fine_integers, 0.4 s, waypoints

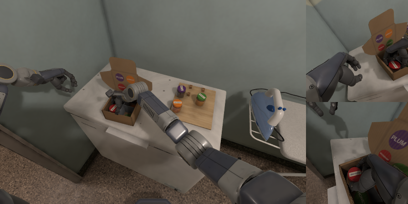R 576 205 67, -19 38 -91, 89 45 0, 35, tips 16 12 124, 15 81 125, 6 43 70, -10 41 61, -21 39 55. L 583 376 207, 14 -25 -96, -94 27 -21, 17, tips 15 -31 124, 24 -63 126, 6 -63 125, -10 -40 66, -22 -39 59. Base. Head 0 49. Camera 112 3 658, 65 0 -76, 0 -100 0
57598,20547,6674,-14453,-23415,-3174,3512,1560,1168,12446,1475,8092,12523,630,4269,7049,-988,4097,6059,-2139,3945,5547,58338,37584,20727,18142,-24761,4502,1719,1508,-3081,12417,2384,-6303,12560,630,-6298,12537,-968,-4012,6609,-2172,-3902,5941,0,0,0,7,8633

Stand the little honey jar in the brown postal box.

57616,20554,6932,-14453,-23414,-3176,3498,1545,1185,12447,1477,8118,12524,630,4384,7389,-988,3921,6439,-2115,3957,5819,58346,37590,20724,18150,-24770,4480,1757,1482,-3042,12410,2326,-6343,12559,682,-6295,12552,-970,-4016,6533,-2148,-3905,5887,-17,26,0,18,8614
